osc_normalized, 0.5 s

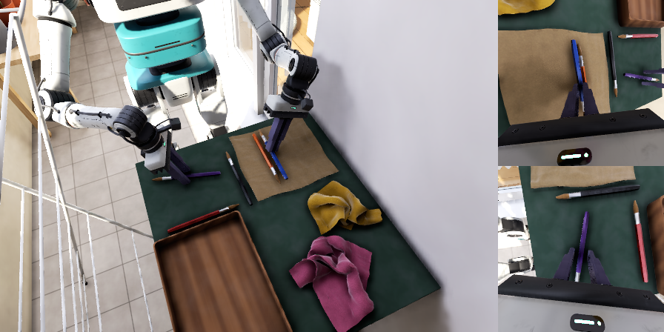R 494 -84 17, 8 30 -95, 96 -28 0, 33. L 519 197 39, 17 -39 -90, -2 -92 40, 11. Base. Camera 1050 -75 784, -54 19 -82, 38 92 -3

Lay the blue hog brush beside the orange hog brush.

[0.000, 0.000, 0.000, 0.000, 0.000, 0.000, 0.48, -0.003, -0.022, -0.073, -0.026, 0.010, 0.002, 0.88, 0.000, 0.000, 0.000]
